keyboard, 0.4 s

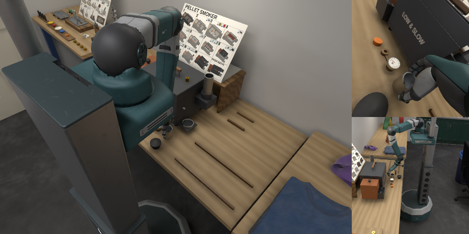R -37 864 781, 0 100 0, 29 0 96, 66, tips 15 6 124, 21 87 125, 4 88 126. Base. Camera 1658, 1 70 71, 100 -1 0

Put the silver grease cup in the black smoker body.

> x11 thumb 0 6 0 index 0 -7 0 middle 0 -7 0
